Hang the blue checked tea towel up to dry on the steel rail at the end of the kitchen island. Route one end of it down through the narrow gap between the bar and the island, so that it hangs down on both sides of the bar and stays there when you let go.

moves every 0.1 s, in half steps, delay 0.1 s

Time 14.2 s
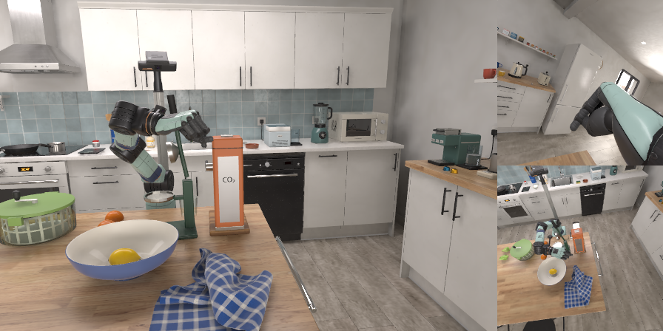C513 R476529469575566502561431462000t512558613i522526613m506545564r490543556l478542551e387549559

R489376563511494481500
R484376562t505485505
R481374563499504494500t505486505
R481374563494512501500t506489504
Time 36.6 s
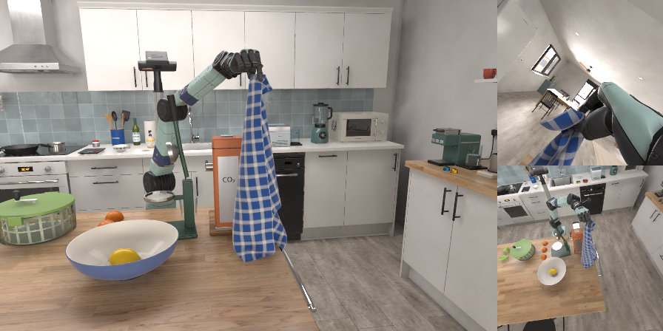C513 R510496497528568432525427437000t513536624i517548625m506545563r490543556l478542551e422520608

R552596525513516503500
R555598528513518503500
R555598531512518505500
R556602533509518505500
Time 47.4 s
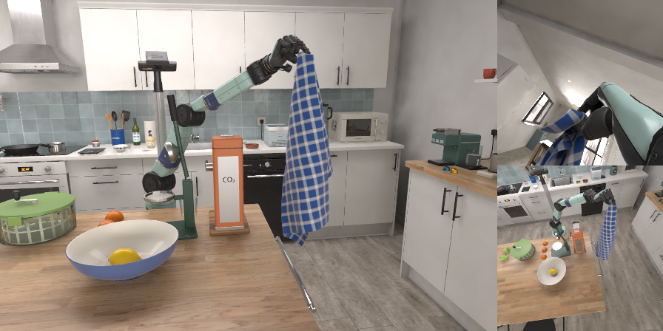C513 R546473520553530421517405475000t512535624i518547624m506545563r490543556l478542551e438526611

hold
hold
hold
hold
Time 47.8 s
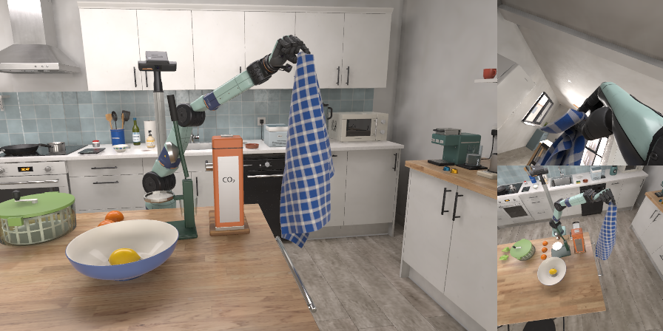C513 R546473520553530421517405475000t512535624i518547624m506545563r490543556l478542551e438526611

hold
hold
hold
hold
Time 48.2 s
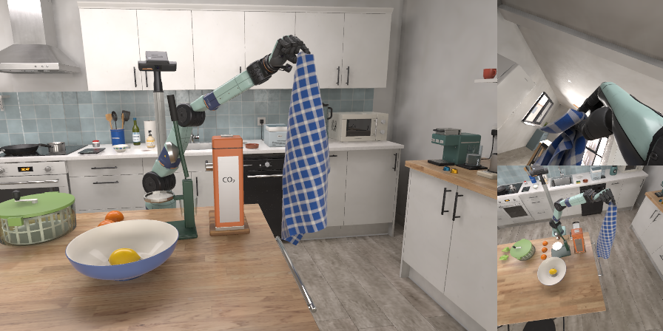C513 R546473520553530421517405475000t512535624i518547624m506545563r490543556l478542551e438526611

hold
hold
hold
hold
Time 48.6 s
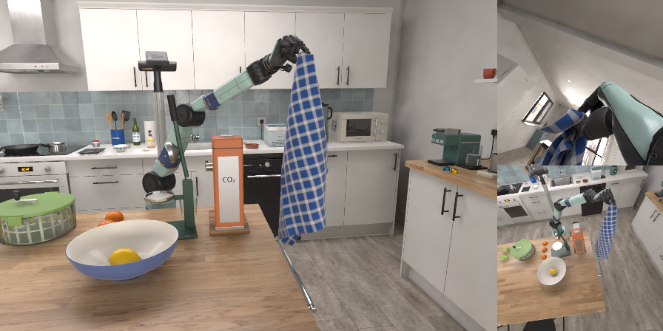C513 R546473520553530421517405475000t512535624i518547624m506545563r490543556l478542551e438526611

hold
hold
hold
hold
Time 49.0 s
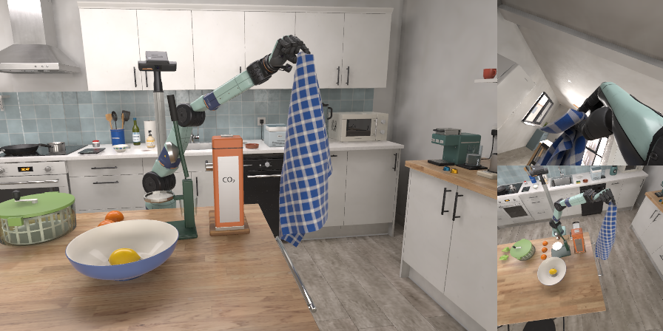C513 R546473520553530421517405475000t512535624i518547624m506545563r490543556l478542551e438526611

hold
hold
hold
hold
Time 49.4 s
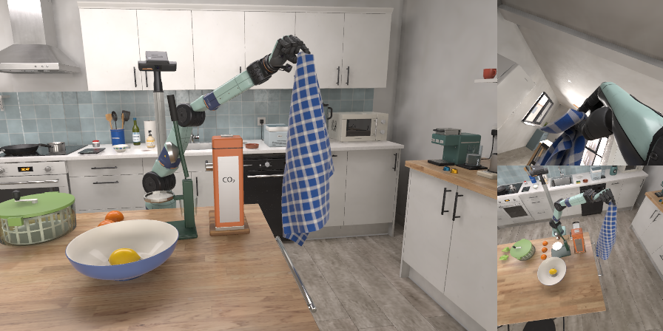C513 R546473520553530421517405475000t512535624i518547624m506545563r490543556l478542551e438526611

hold
hold
hold
hold
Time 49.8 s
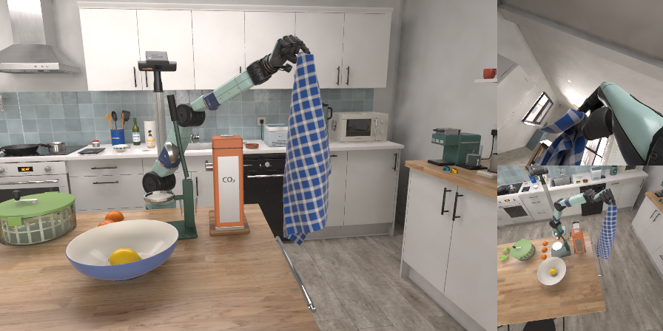C513 R546473520553530421517405475000t512535624i518547624m506545563r490543556l478542551e438526611

hold
hold
hold
hold
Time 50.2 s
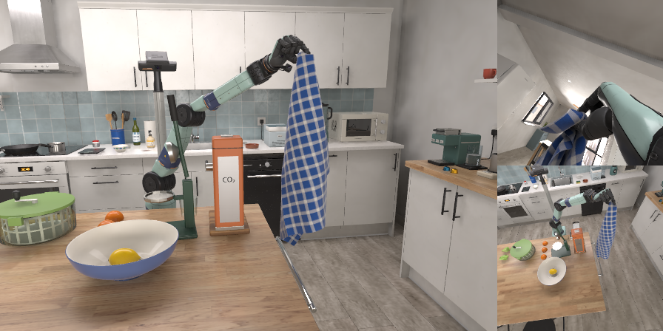C513 R546473520553530421517405475000t512535624i518547624m506545563r490543556l478542551e438526611

hold
hold
hold
hold
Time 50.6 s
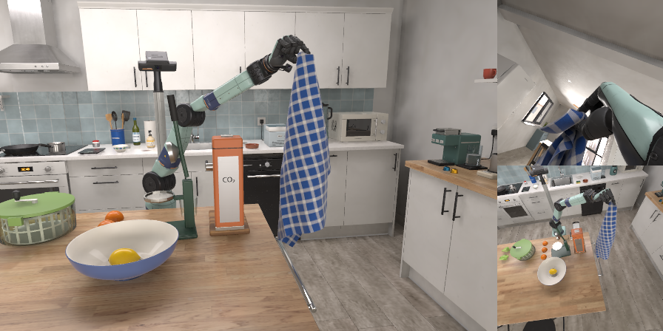C513 R546473520553530421517405475000t512535624i518547624m506545563r490543556l478542551e438526611

R485502493503502503500
R469504484506504505500
R449508473510504506500
R439512467514506509500
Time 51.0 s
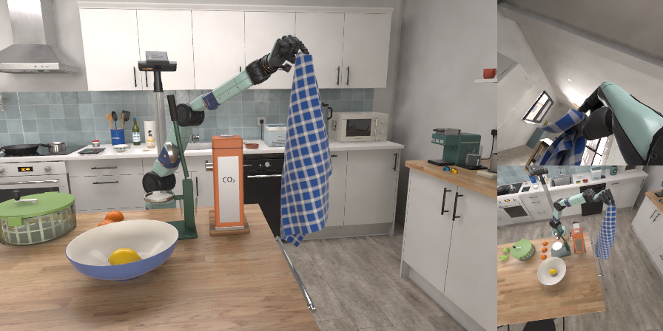C513 R543474519551533421518405473000t512536624i518547624m506545563r490543556l478542551e435524611

R429512464515506510500
R426512461515506510500
R424512460515506510500
R428512458514506509500
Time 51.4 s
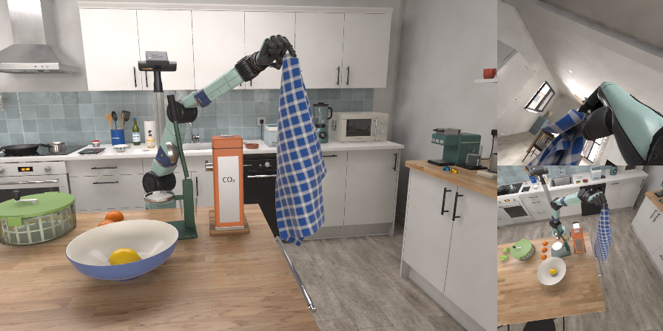C513 R532476512547542422522409464000t512536624i517548624m506545563r490543556l478542551e427521610

R428510458514504509500
R431508455512504507500
R431506455513504506500
R435506456512504505500i509461471
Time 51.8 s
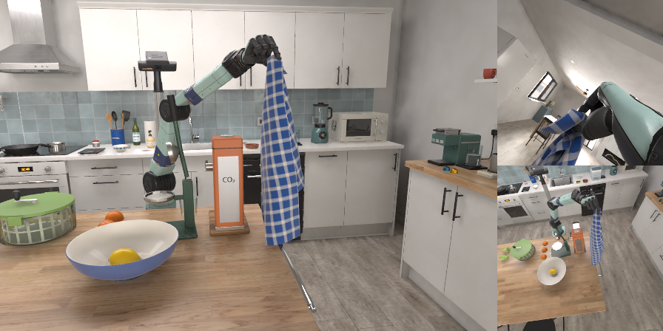C513 R519478505543550424525413457000t512536624i517548624m506545563r490543556l478542551e421519608

R435504456510504506500
R439504457509502505500
R447504461507502504500
R456502468506502502500
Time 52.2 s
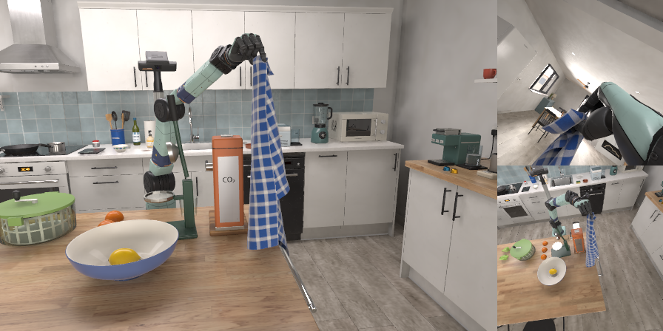C513 R509479498540555427526417451000t512536624i517548624m506545563r490543556l478542551e416519605

R471502481
hold
R495500496502500501500
hold
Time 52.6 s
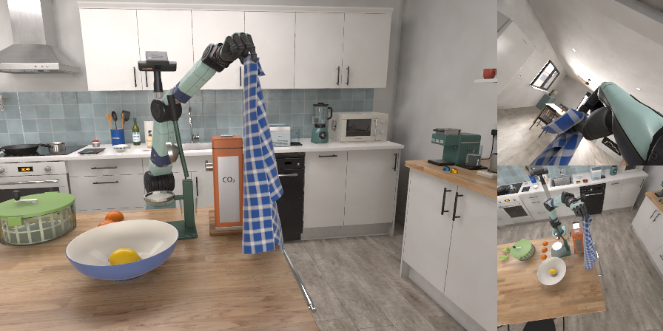C513 R504480495539557428527418450000t512536624i517548624m506545563r490543556l478542551e415519604

hold
hold
hold
hold
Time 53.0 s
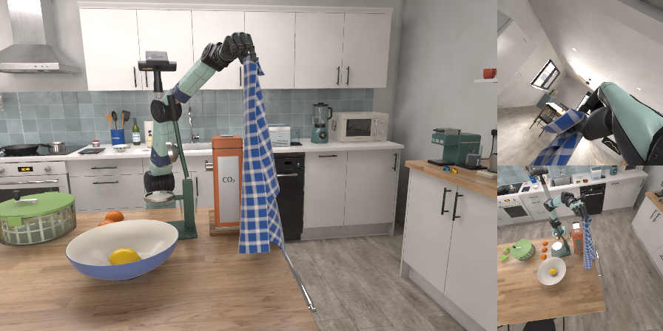C513 R504480494539558428527418449000t512536624i517548624m506545563r490543556l478542551e415519603

hold
hold
hold
hold
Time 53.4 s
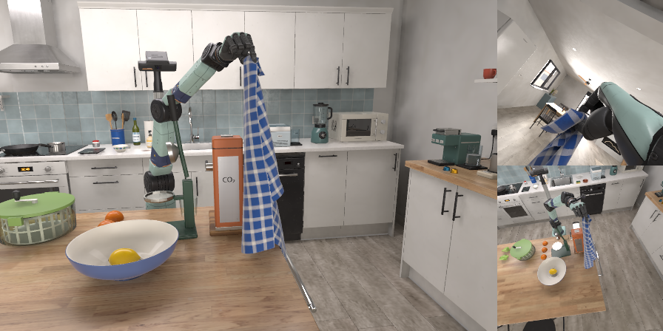C513 R504480494539558428527418449000t512536624i517548624m506545563r490543556l478542551e415519603

R502512501502502501500
R502524501506502502500
R504536501509504505500
R503540500510504506500
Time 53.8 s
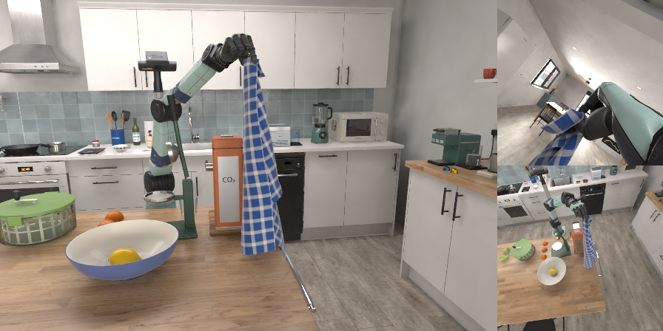C513 R505482495538559429527419448000t512536624i517548624m506545563r490543556l478542551e415519604

R506544502510506506500
R507544504510506506500
R512544505509506505500
R513546506509506505500
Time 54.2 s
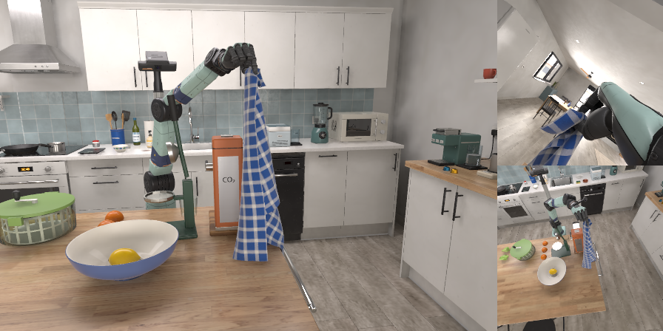C513 R505489495534564431528424442000t512536624i517548624m506545563r490543556l478542551e416519605

R515544504509506505500
R518544507509506505500
R518544507510506503500
R516540508
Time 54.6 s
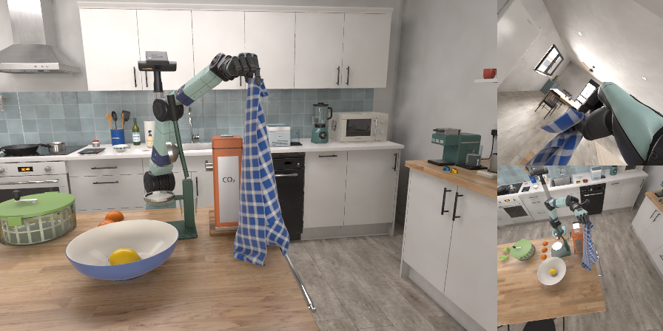C513 R508497496530569434528427437000t512536624i517548625m506545563r490543556l478542551e417519606

R512526507504502501500
hold
hold
hold
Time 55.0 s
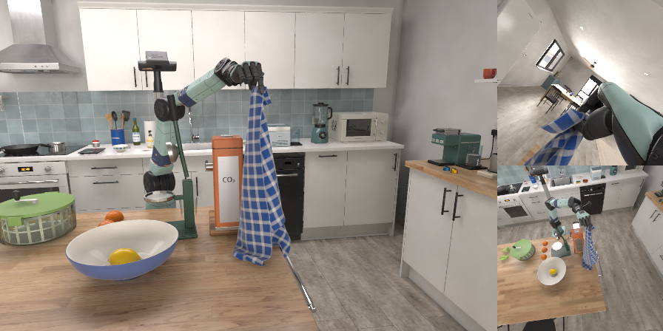C513 R510501497528571435528429435000t512536624i517548625m506545563r490543556l478542551e418519607

hold
hold
hold
hold
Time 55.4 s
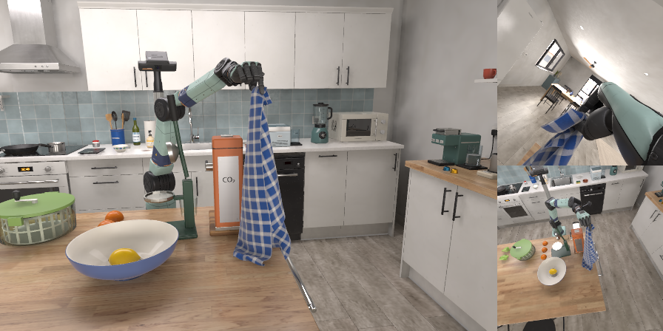C513 R510501497528571435528429435000t512536624i517548625m506545563r490543556l478542551e418519607

hold
R513494503500502500500
R526486509
R542480515498504499500
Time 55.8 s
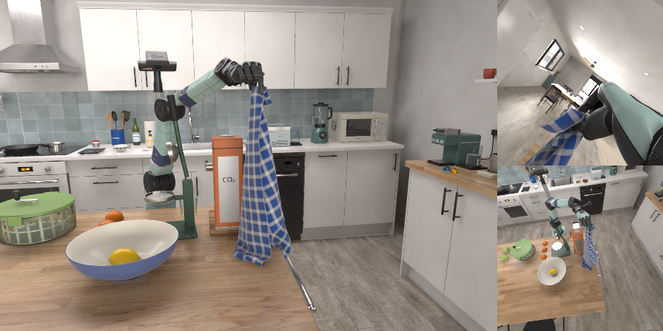C513 R511501497528571435528429435000t512536624i517548625m506545563r490543556l478542551e419519606

R550476518496504499500
R557478522494504498500
R558478525493506496500
R558482527490506497500
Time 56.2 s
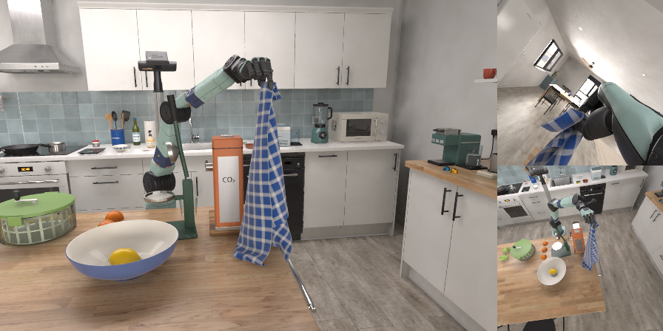C513 R519497500527569433526428436000t512536624i517548625m506545563r490543556l478542551e427523604

R557486529488504495500
R555490531487504497500
R554492529485504496500
R549496528484504494500
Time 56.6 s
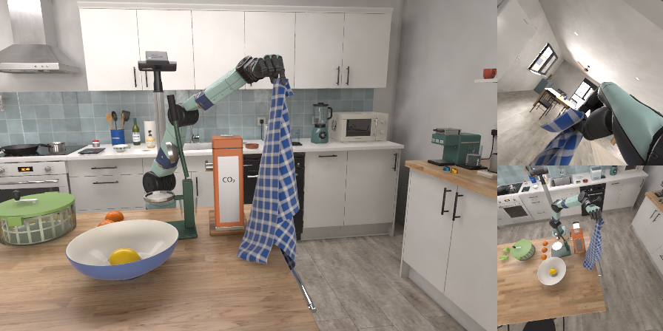C513 R528495505527564428522423440000t512536624i517548625m506545563r490543556l478542551e435526606

R542498525487504494500
R527498517491502495500
hold
hold
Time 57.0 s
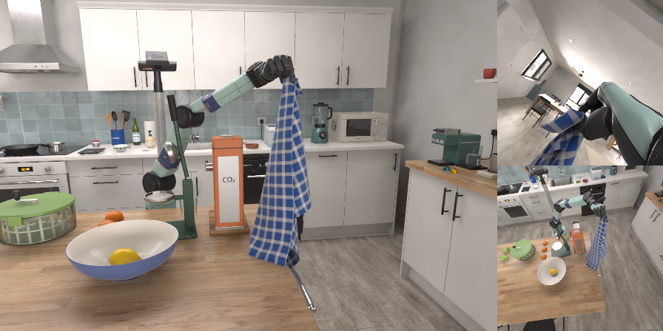C513 R535494508527558423519419445000t512536624i517548624m506545563r490543556l478542551e438527608

hold
hold
hold
R500500500i509461471
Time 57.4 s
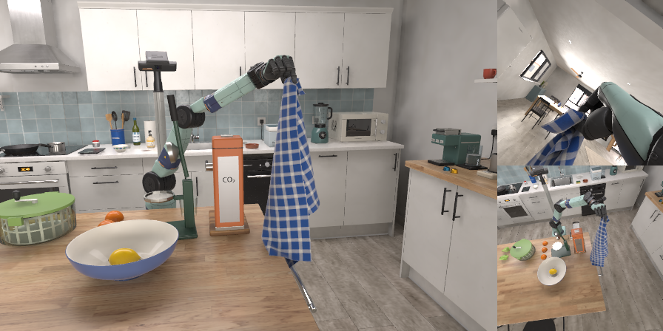C513 R535494509527558423519418445000t512536624i517548624m506545563r490543556l478542551e439527608

hold
hold
hold
hold
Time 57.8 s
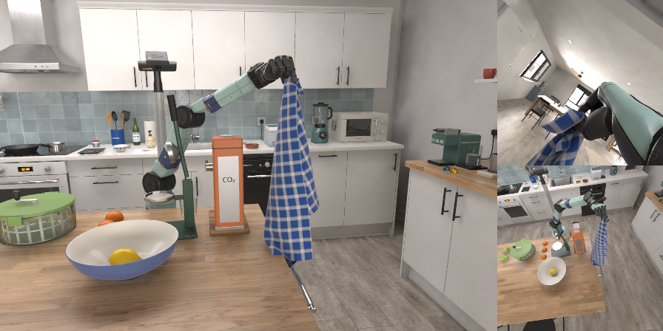C513 R535494509527558423519418445000t512536624i517548625m506545563r490543556l478542551e439527608

hold
R503492503497496500500
R506482505496490499500
R509468508494480498500
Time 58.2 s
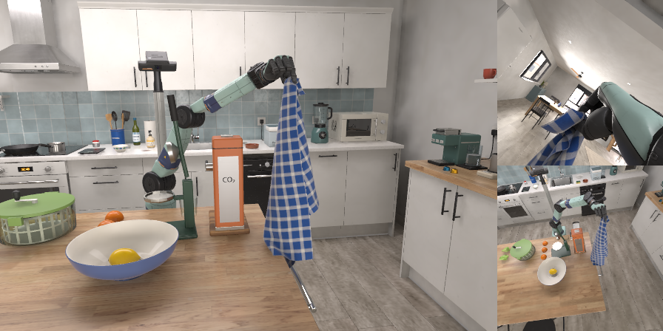C513 R535494509528557423520418446000t512536624i517548625m506545563r490543556l478542551e438527608

R512460510494474498500
R514454512491468495500
R515450513490466494500
R515452513491464492500
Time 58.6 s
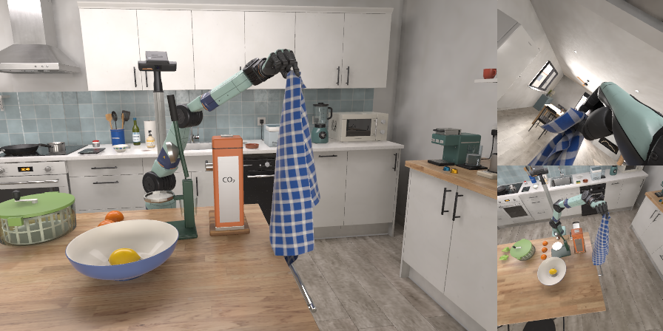C513 R538487510540554426526416453000t512536624i517548624m506545563r490543556l478542551e434525606

R515454513489464491500
R514462512489464491500i509461471
R512466510488464490500
R511474509489466488500
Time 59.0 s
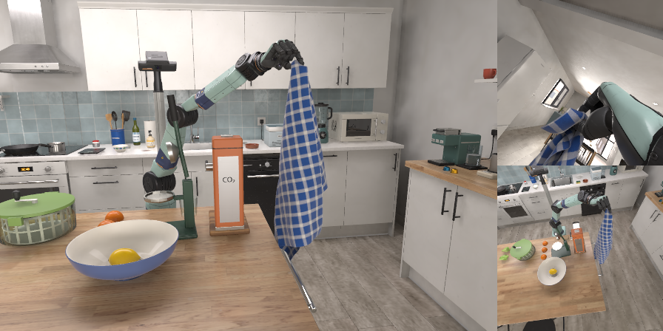C513 R541480513557547433531412464000t512536624i517548624m506545563r490543556l478542551e430525601

R509478508489466488500
R509482508490466487500
R508486506490466487500
R508488506490466484500
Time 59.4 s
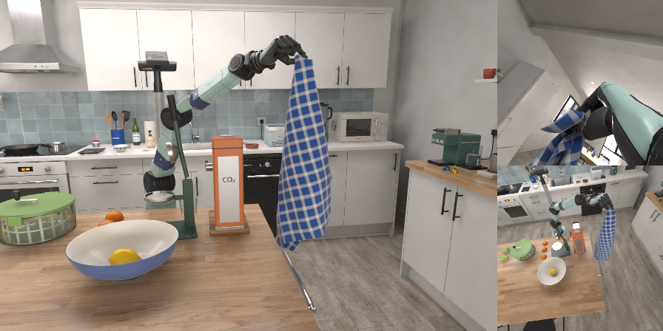C513 R544476515572539443531408475000t512536624i517548624m506545563r490543556l478542551e425527593

R506492505490466484500
R505492504491466482500
R503494503491466482500
R502494501493468481500
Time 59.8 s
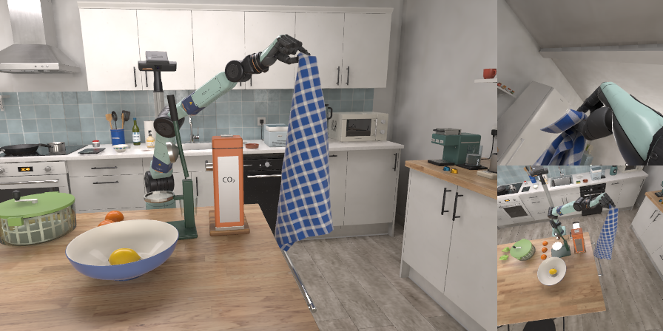C513 R546474517585530456526405486000t512535624i518547624m506545563r490543556l478542551e421535579

R500496500493472481500
R500496500493476484500
R501500498495482488500
hold
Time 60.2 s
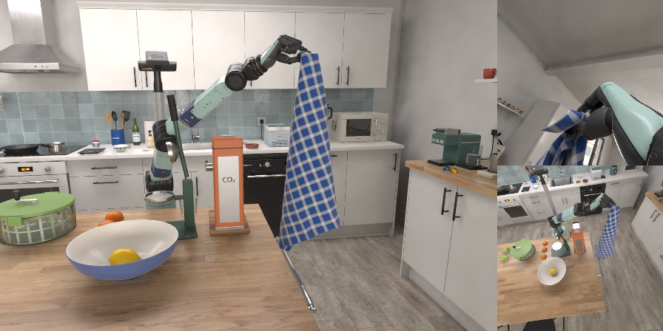C513 R546473517593520468519402494000t512535624i518547624m506545563r490543556l478542551e423547567

hold
R500500500
hold
hold
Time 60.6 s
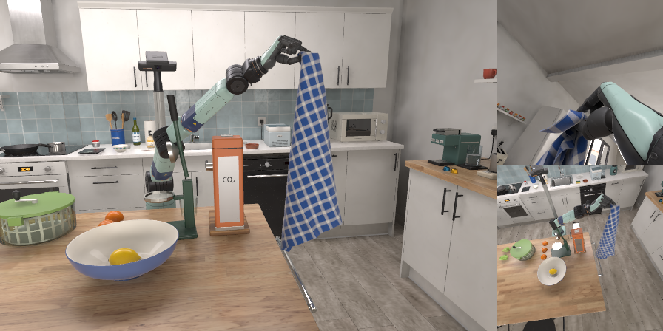C513 R546473517594518471517402495000t512535624i518547624m506545563r490543556l478542551e424549566

hold
hold
hold
hold
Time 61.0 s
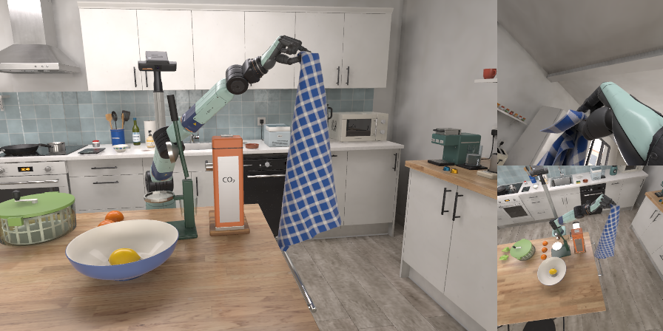C513 R546473517594518471517402495000t512535624i518547624m506545563r490543556l478542551e424549566

hold
hold
hold
hold
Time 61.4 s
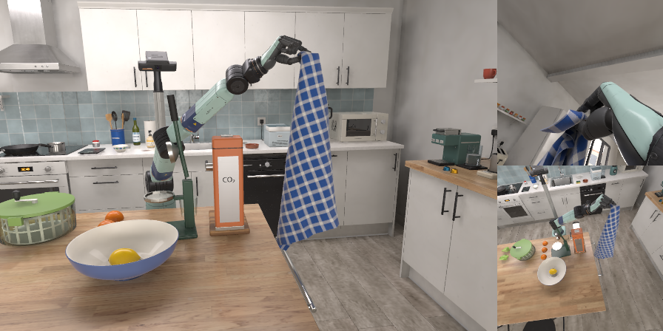C513 R546473517594518471517402495000t512535624i518547624m506545563r490543556l478542551e425549566

hold
hold
hold
hold
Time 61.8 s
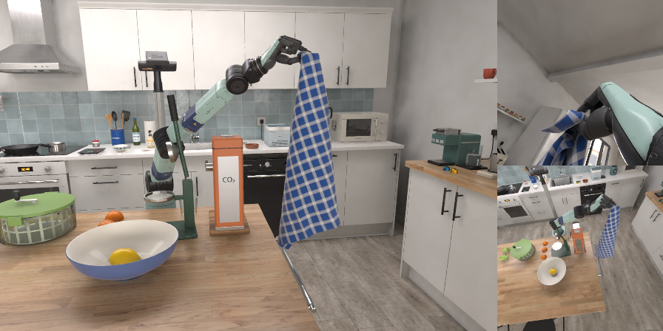C513 R546473517594518471517402495000t512535624i518547624m506545563r490543556l478542551e425549566

hold
hold
hold
hold
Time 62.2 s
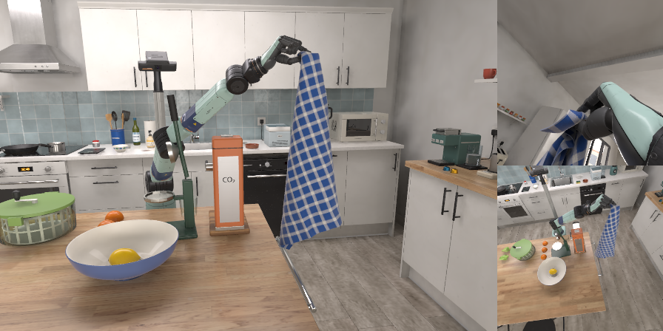C513 R546473517594518471517402495000t512535624i518547624m506545563r490543556l478542551e424549566

hold
hold
hold
hold
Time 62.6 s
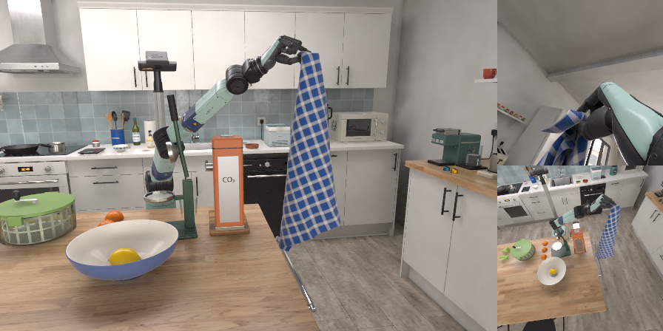C513 R546473517594518471517402495000t512535624i518547624m506545563r490543556l478542551e424549566

hold
hold
hold
hold
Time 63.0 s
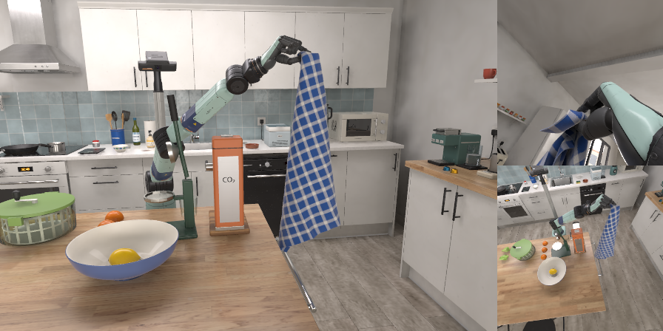C513 R546473517594518471517402495000t512535624i518547624m506545563r490543556l478542551e425549566

hold
Ri509462472
hold
hold
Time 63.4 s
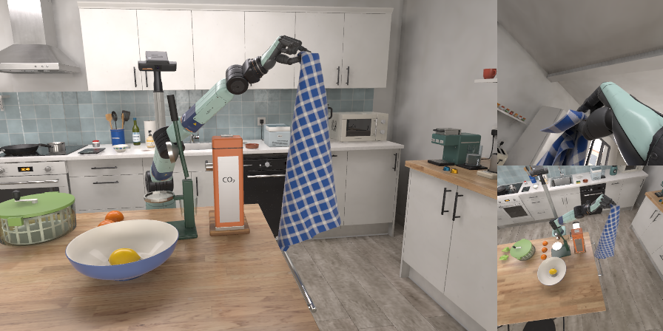C513 R546473517594518471517402495000t512535624i518547624m506545563r490543556l478542551e425549566

hold
hold
hold
hold
